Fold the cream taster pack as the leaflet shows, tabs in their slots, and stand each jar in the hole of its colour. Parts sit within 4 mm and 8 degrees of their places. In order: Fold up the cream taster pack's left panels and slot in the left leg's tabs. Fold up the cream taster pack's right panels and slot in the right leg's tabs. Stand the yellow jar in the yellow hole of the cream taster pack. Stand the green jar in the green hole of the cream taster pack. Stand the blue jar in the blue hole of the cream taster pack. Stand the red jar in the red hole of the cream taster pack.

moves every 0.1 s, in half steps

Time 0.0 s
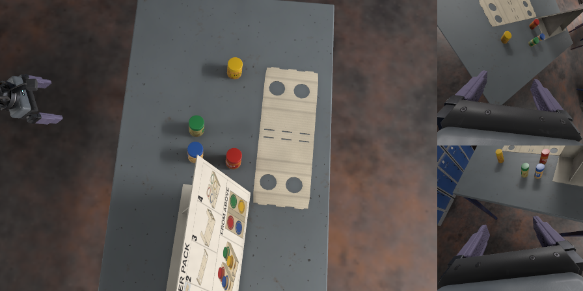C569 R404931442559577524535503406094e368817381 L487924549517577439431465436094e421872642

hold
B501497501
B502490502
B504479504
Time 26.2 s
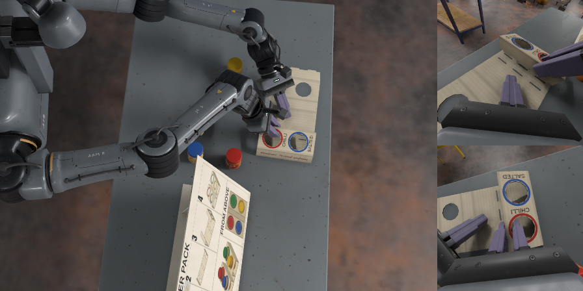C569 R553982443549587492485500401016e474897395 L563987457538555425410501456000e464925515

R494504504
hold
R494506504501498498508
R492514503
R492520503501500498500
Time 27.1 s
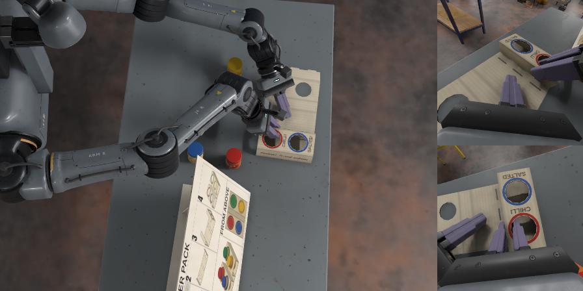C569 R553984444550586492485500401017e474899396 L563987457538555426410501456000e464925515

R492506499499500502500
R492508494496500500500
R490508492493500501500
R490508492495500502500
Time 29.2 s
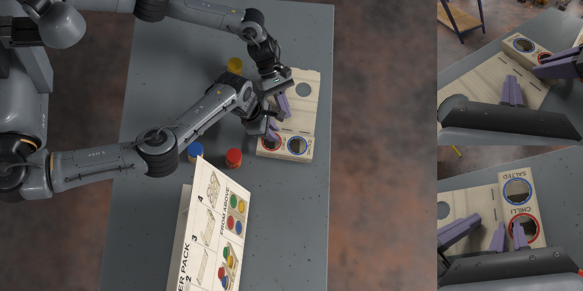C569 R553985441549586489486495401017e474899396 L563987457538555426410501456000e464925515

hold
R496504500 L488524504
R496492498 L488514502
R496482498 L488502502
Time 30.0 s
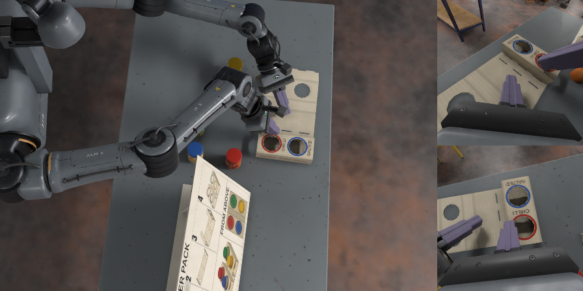C569 R553977441550586490488495401000e475894395 L562983459537558427411500455000e464924518

R509490493498478495500 L513494527501492503540
R510490491497470492500 L514494530501484503540
R510490496496464490500 L517496533502478505540
R510492498496460488500 L518496534504476506540
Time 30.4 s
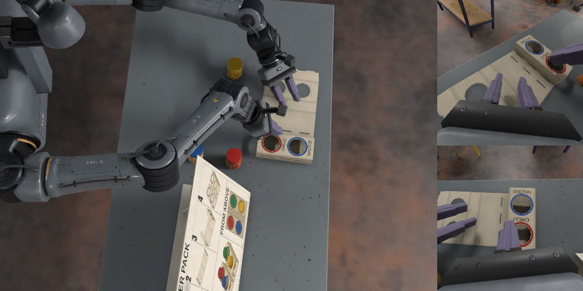C569 R555975440557582500512492401000e476891385 L566982465544560433417498444042e463925522

R510492496496456488500 L519496532506474507528
R509490493496454488500 L518494534506472507500
R510492496496452488500 L519494536504468506500
R510494496495450487500 L518496536503468508500
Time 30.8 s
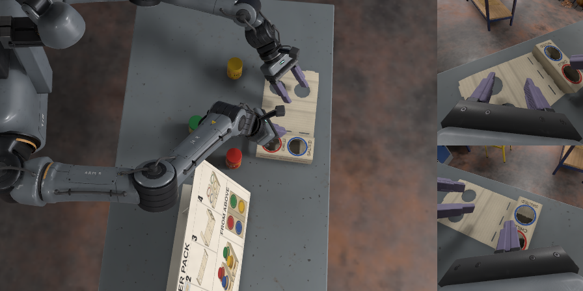C569 R557973439561577519545486412000e475887372 L570981473554565447432496427063e460927528

R510494496495448485500 L518496536505468509500
R509496495497448486500 L518492534506466507500
R507498494496450488500e491510453 L518494534506466507500
R507500494495452487500e494516463 L516496535505468509500
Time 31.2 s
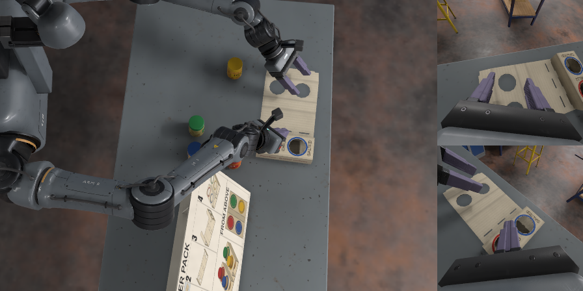C569 R559972438557572540573477436000e474887362 L574979481561570464453496412063e460928529

R509502495496452488500e495524470 L518494536505470509500
R509502495496454488500e494522474 L516494535506470507500
R508504492496458488500 L513496531504472506500
R502504494498462490500 L511496526504474506500
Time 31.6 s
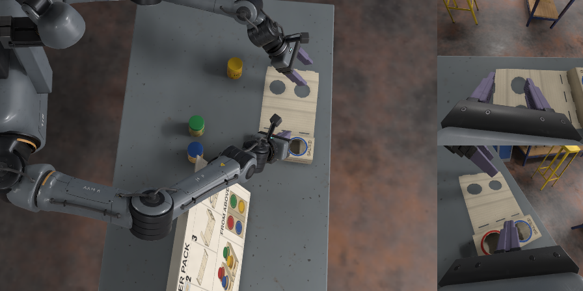C569 R561972437549568554587468461000e473891357 L577978488564574479472497404063e461926527

R502504496498466490500 L509498521504478506500
R501504498497472492500 L507498514505482504500
R500502500498484495500 L503500508
L499500502500496500500
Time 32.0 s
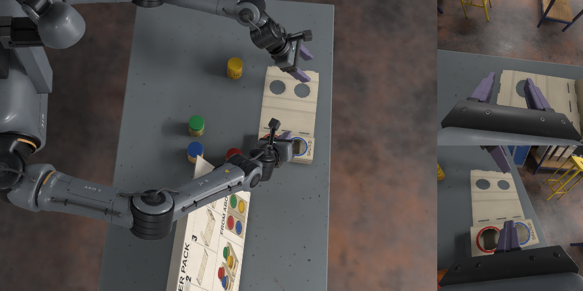C569 R561973436541567562591462481000e473892357 L578978491563577489485499401063e463924525

hold
hold
hold
hold
hold
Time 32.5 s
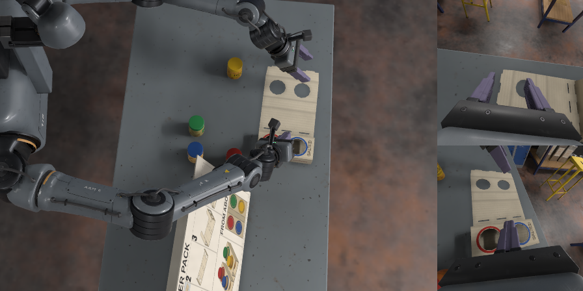C569 R561973436541567562591462480000e473892357 L578978491564576489485498401063e462924525

R502500501
R504498500
hold
hold
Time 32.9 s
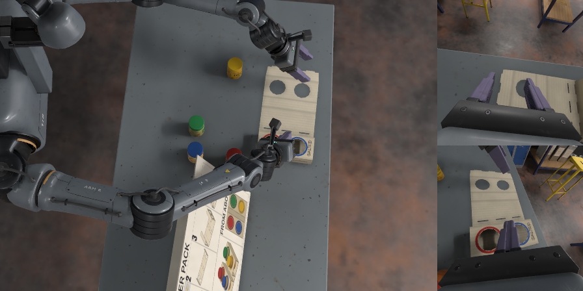C569 R561973436541567562591462480000e473893357 L578978491564576489485498401063e462924525

R499514493491488507500 L499518497
R498526484482480512500e510506532 L499532493502498501500
R498524488488486508500e505516524 L498538490e495520485
R498522495e503518508 L498534490
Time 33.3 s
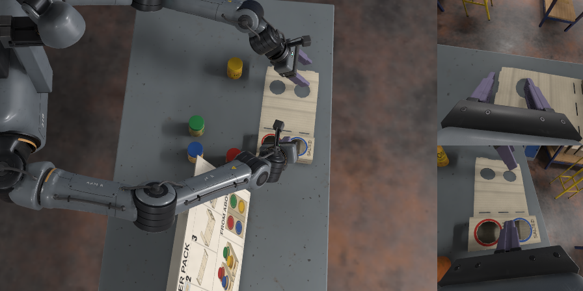C569 R561977434531574560594467492000e474894362 L578984489563577490486499401063e462927523

R498520499e500518504 L494530493e499514493
R500518500 L499516497
R500518500497500501500 L502512501
R498522499 L501506503
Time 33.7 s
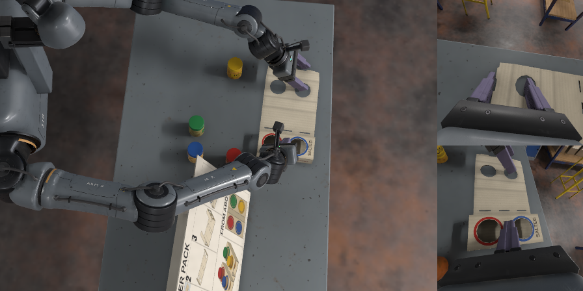C569 R561979434531574560594466493000e474896362 L578988489563577490486499401063e462929522

R498522499 L497506501
L497506501
hold
hold
L497508501
L497510501
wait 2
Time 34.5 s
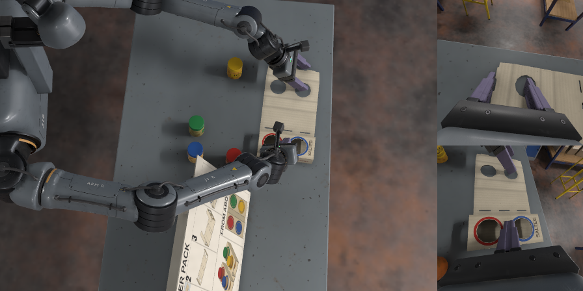C569 R561979434531574560594466493000e474896363 L578988489564576491486500401063e461929522

L497506492
L495502485
L495502485
L496500490
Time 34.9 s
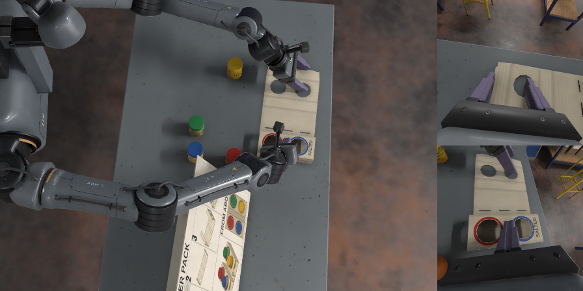C569 R561979434531574560594466493000e474896363 L578988488564577491487500401064e462929521

L496496490
L496488490
L495476487
L495466485
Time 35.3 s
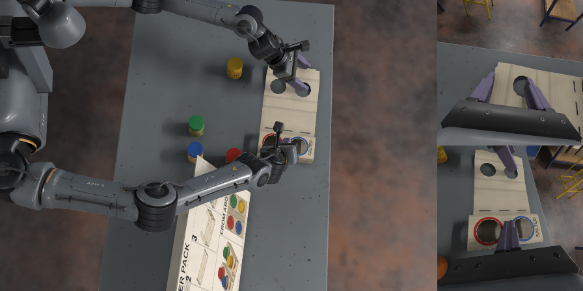C569 R561979434531574560594466493000e474896362 L577985488564577491487500401064e462928522

L494464482
L496464479500500500500
L497470477504500500500
L495472476509502499500
